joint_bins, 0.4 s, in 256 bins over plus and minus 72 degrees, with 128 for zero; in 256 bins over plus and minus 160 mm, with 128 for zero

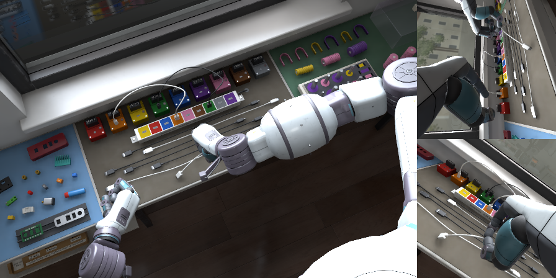R joints 82 37 -104 121 26 -72 93, 550 1 104, 0 5 -100, 99 13 1, 0, tips 24 50 134, 28 65 136, 9 55 82. L joints -11 60 -6 137 17 -34 -16, 512 297 182, 71 25 -66, -45 88 -16, 13, tips 21 -34 153, 23 -82 155, 9 -54 93. Torso joints 557. Base. Camera 148 151 1299, 34 -14 -93, -39 -92 0

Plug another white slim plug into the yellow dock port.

141 149 126 137 143 152 94 0 128 128 128 128 128 128 128 129 127 128 128 128 128 128 128 128 29 128 128 128 128 128 128 128 128 128 128 128 128 128
